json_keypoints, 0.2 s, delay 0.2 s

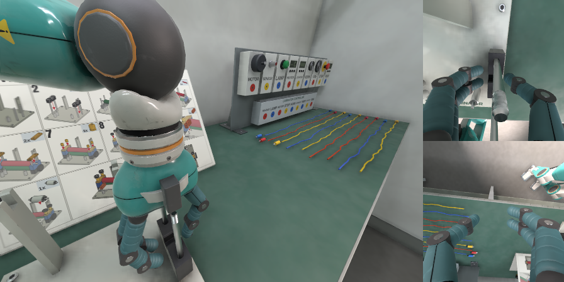R 384 -380 232, 1 1 -100, -71 70 0, 45, tips 0 -32 146, 12 30 146, -12 30 146. L 327 59 45, -1 1 -100, 58 -81 -2, 33, tips 0 26 145, 12 -24 147, -12 -24 147. Base. Head 0 26. Camera 200 0 267, 90 0 -44, 0 -100 0
{"right": {"points": [381.8, -381.7, 352.2, 406.4, -402.9, 232.3, 360.6, -357.5, 232.2], "thumb": [0.0, -31.8, 145.5], "index": [11.5, 29.9, 146.5], "middle": [-11.5, 29.9, 146.5]}, "left": {"points": [328.9, 58.1, 165.0, 342.7, 37.9, 44.6, 311.9, 81.1, 45.4], "thumb": [0.0, 25.9, 145.4], "index": [11.5, -24.3, 146.6], "middle": [-11.5, -24.2, 146.6]}, "base": [0.0, 0.0, 0.000], "head": [-0.001, 0.451]}

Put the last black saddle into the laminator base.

{"right": {"points": [381.7, -381.7, 352.5, 406.7, -403.2, 232.6, 360.3, -357.1, 232.5], "thumb": [0.0, -32.1, 145.3], "index": [11.5, 30.2, 146.5], "middle": [-11.5, 30.2, 146.5]}, "left": {"points": [330.1, 58.0, 176.5, 344.5, 37.1, 56.0, 312.7, 81.8, 56.9], "thumb": [0.0, 26.6, 145.5], "index": [11.5, -26.1, 147.0], "middle": [-11.5, -26.0, 146.9]}, "head": [-0.002, 0.451]}
